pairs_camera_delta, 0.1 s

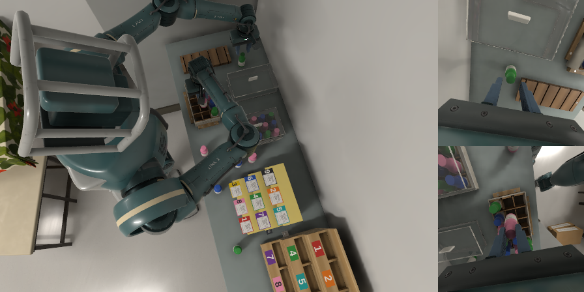R -65 -199 1124, 0 28 96, -96 26 -8, 20. L 104 -417 1225, 1 28 96, -96 25 -7, 37. Base. Camera 1973, 0 -28 -96

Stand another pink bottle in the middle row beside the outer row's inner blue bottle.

R: position x=+1 y=+4 z=+14 rotation rx=+0.2 ry=+0.0 rz=-0.1 grip=-20 | L: position x=+0 y=+0 z=+0 | base forward=+0 left=+0 turn_left=+0.0
